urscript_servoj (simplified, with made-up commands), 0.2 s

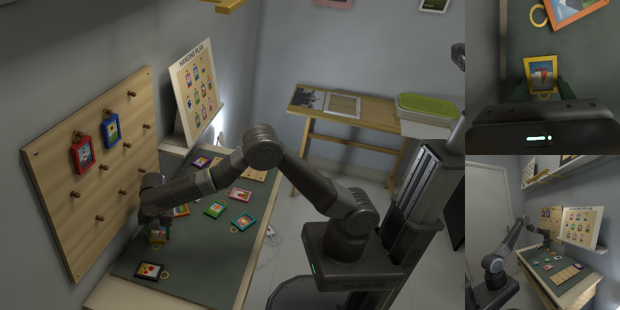R joints -2 59 55 0 66 96, 715 -48 27, 0 0 -100, -100 8 0, 57. Torso joints 419. Base. Camera 574 741 953, -10 -80 -59, -100 8 6
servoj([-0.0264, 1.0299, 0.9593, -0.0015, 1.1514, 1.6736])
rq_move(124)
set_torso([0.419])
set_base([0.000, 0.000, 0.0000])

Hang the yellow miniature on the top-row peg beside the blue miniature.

servoj([-0.0230, 1.0136, 0.9656, 0.0054, 1.1515, 1.6674])
rq_move(145)
